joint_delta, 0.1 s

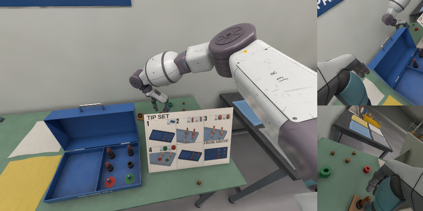R joints 121 14 -126 74 -78 97 -10, 760 -124 98, -1 0 -100, -44 -90 1, 26, tips 21 35 153, 30 80 155, 6 82 154. L joints 80 110 -52 125 108 -52 -10, 487 496 357, 1 1 -100, -90 44 -1, 119, tips 22 14 152, 30 -130 154, 6 -130 154. Torso joints 479. Base. Head -10 42. Camera 199 -15 649, 73 -13 -67, -17 -98 0

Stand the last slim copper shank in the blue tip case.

R495499499497498497500500t500500500i500501500m500501500
